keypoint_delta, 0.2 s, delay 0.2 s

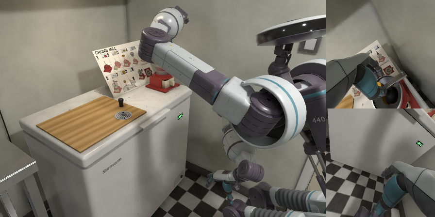R 292 907 795, 0 100 0, -64 0 77, 119, tips 21 -14 152, 30 130 154, 6 130 155. L 4 343 1425, -1 100 1, 81 1 -59, 34, tips 23 -31 153, 33 -86 154, 9 -85 155. Base. Camera 1428, 0 47 88, 100 -1 0

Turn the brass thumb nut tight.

R499500499500501501501501501t500500500i500500500m500500500 L455500487507499501494499497t499501500m500500500 B500500500
